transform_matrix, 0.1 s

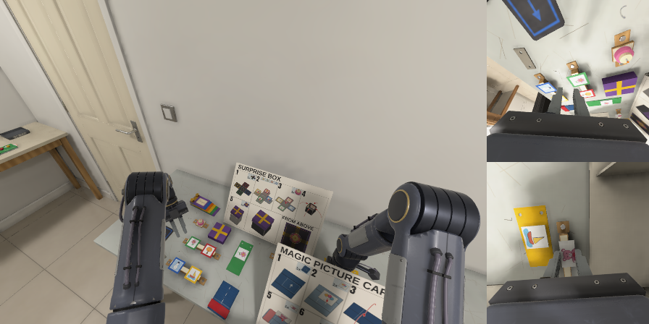R 434 -245 29, -1 0 -100, -97 25 1, 28. L 484 363 82, -37 -38 -85, 72 -70 0, 20. Base. Camera 60 17 819, 78 15 -61, 19 -98 0
right matrix: -0.248 -0.969 -0.010 0.434 -0.969 0.248 -0.002 -0.245 0.004 0.009 -1.000 0.029; gripper: 0.028
left matrix: 0.593 0.715 -0.370 0.484 0.606 -0.699 -0.379 0.363 -0.530 0.001 -0.848 0.082; gripper: 0.020
base: 0.000 0.000 0.000

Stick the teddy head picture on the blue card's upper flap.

right matrix: -0.217 -0.976 -0.005 0.442 -0.976 0.217 -0.001 -0.225 0.003 0.005 -1.000 0.066; gripper: 0.025
left matrix: 0.593 0.715 -0.370 0.484 0.607 -0.699 -0.379 0.363 -0.530 0.000 -0.848 0.082
